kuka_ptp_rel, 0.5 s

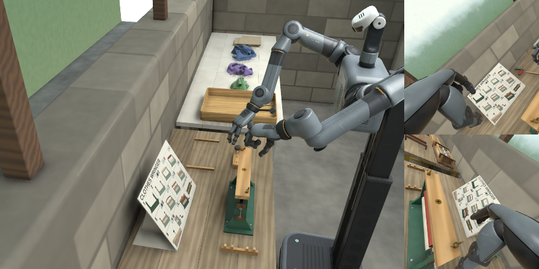R joints 109 34 -129 106 19 -17 109, 524 91 291, 3 4 -100, 67 74 5, 96, tips 17 -13 122, 29 105 124, 6 107 124, -13 40 67. L joints 34 146 -72 119 24 30 83, 443 492 511, 28 -7 -96, -93 24 -28, 26, tips 16 -18 124, 26 -75 125, 6 -44 75, -13 -40 67. Torso joints 827. Base. Camera 396 1559 1225, 18 -83 -53, -97 -22 2

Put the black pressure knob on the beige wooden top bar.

R: PTP_REL {A1 -0.44, A2 10.39, A3 -4.37, A4 4.65, A5 -7.17, A6 3.86, A7 -1.06}
R: GRIP(68.9)
R: SET_thumb({thumb_x 0.0, thumb_y 20.9, thumb_z 1.3})
R: SET_index({index_x -1.8, index_y -15.6, index_z 0.7})
R: SET_middle({middle_x 0.0, middle_y -15.6, middle_z 0.0})
L: PTP_REL {A1 -0.15, A2 0.11, A3 0.33, A4 0.04, A5 -0.08, A6 -0.04, A7 0.29}
SET_torso({t1 -1.0})
